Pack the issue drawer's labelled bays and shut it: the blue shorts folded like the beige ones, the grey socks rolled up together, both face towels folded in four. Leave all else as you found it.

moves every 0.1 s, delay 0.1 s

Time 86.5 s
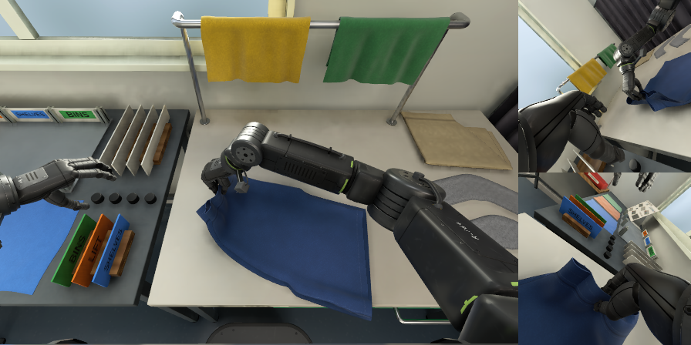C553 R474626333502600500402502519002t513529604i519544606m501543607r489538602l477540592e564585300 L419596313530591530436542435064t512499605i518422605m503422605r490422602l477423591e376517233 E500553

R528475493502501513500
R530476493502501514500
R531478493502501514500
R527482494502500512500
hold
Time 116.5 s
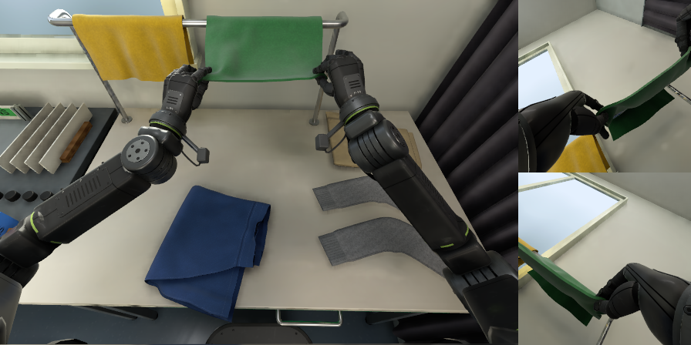C553 R530561362472537588489407536000t513530605i518540605m503539605r490538603l477569592e593601268 L471569361529537588488593464000t518443596i517429608m504468602r490444603l476442592e396590270 E500553

B441500501
B444500500
B452500500
B462500501
B474500501
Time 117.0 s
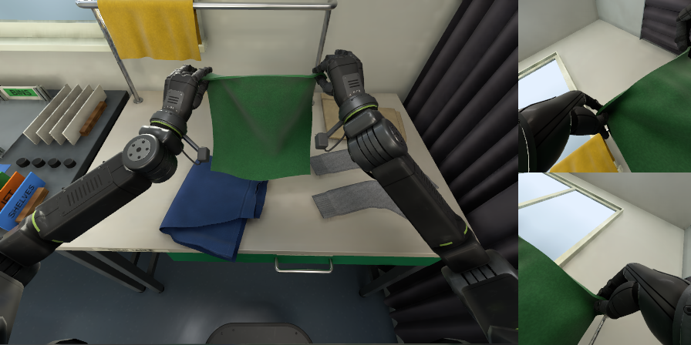C553 R530561364472537589489407535000t513530605i518540605m503539605r490538603l477569592e593601271 L471568363529537588488593465000t518443596i517429608m504468602r490444603l476442592e396591273 E500553

B488500500
B498504500
B499512500
B497522499
B494531499
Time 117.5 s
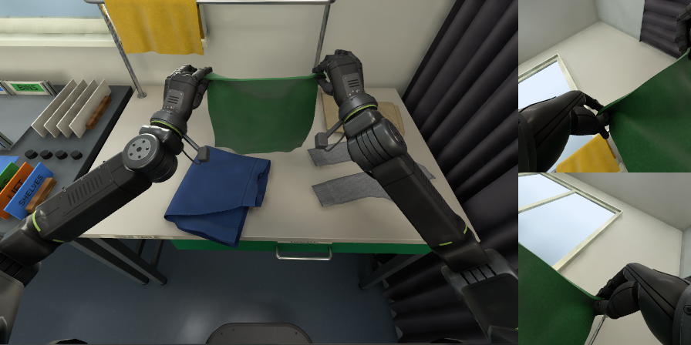C553 R530562364472538588489407536000t513530605i518540605m503539605r490538603l477569592e592601269 L471569363529538588488593464000t518443596i517429608m504468602r490444603l476442592e395591271 E500553

R495496494 B493540500
B491547500
B490553499
B489559499
B489563499
